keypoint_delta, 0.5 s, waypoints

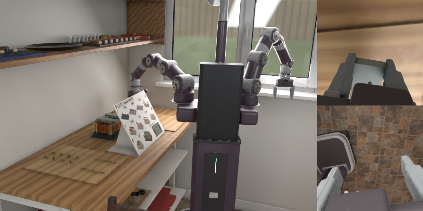R 809 482 2069, 0 100 0, 100 0 -8, 94. L -160 634 2323, -1 100 1, 59 0 81, 46. Base. Camera 717, 1 26 97, 100 -2 0

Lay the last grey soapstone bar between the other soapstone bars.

R500500500 L440452410490502488508498498 B500500500
